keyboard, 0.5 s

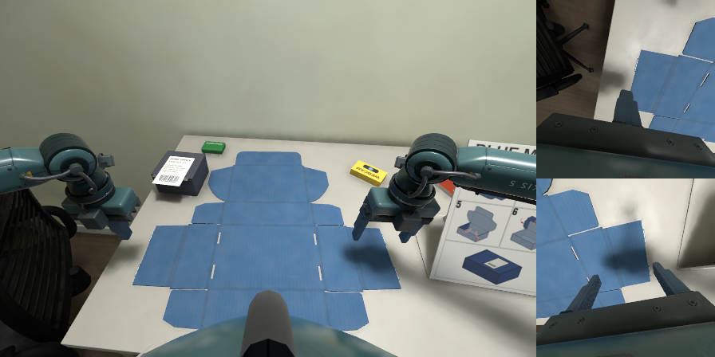R 237 446 289, -5 100 0, 100 5 -3, 91. L -308 450 297, 1 100 0, 100 -1 -4, 0. Base. Head 0 44. Camera 532, 0 70 72, 100 0 0

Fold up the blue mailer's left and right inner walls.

R> d1 f21 z19 L> a1 f21
